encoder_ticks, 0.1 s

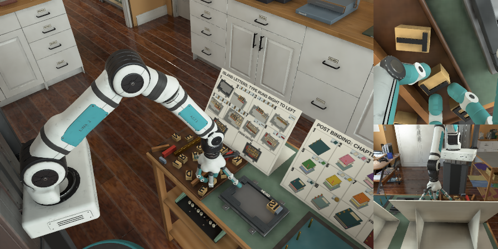R joints -4 47 102 0 31 154, 588 34 31, 0 0 -100, -87 -49 0, 31, tips 0 -24 147, 110 -35 132, 14 19 147, -14 19 147, -113 -37 129. Torso joints 727. Base. Camera 288 -684 1057, 21 70 -68, 94 -33 -5
2007,2577,3209,2048,2404,3805,31,0,-24,147,110,-35,132,14,19,147,-14,19,147,-113,-37,129,727,0,0,2048

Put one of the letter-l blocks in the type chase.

2007,2577,3210,2048,2403,3805,26,0,-20,147,114,-36,128,12,16,147,-12,16,147,-113,-37,129,727,0,0,2048
